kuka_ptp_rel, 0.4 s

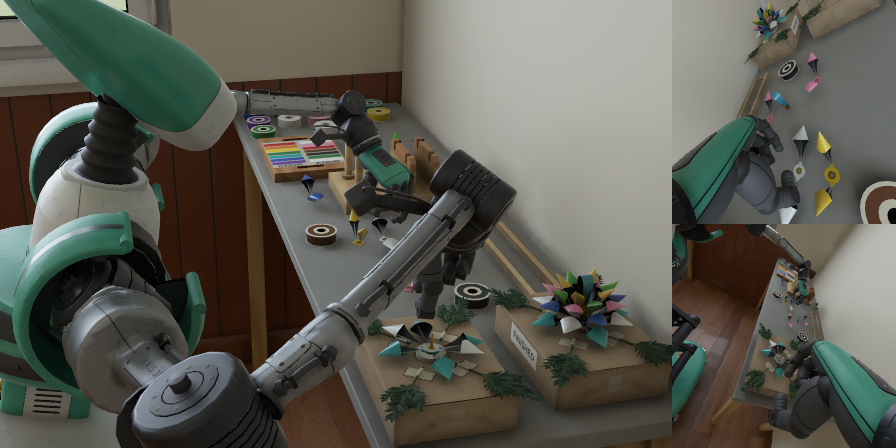R joints 144 79 -106 113 135 -78 -37, 417 -224 251, -7 9 -99, 25 97 7, 13, tips 17 27 106, 17 66 108, 6 44 74, -10 40 66, -22 39 59. L joints 108 69 -105 64 134 -65 -73, 582 441 40, 2 -3 -100, -55 83 -3, 16, tips 18 -25 106, 17 -69 108, 7 -43 74, -10 -40 66, -22 -39 60. Torso joints 153. Base. Camera 99 -1099 774, 22 88 -42, 97 -24 0

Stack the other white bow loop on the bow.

R: PTP_REL {A1 0.04, A2 0.20, A3 0.26, A4 -0.12, A5 0.07, A6 -0.43, A7 -0.01}
R: GRIP(12.8)
L: PTP_REL {A1 -0.29, A2 -0.07, A3 0.06, A4 -0.11, A5 0.09, A6 0.15, A7 -0.18}
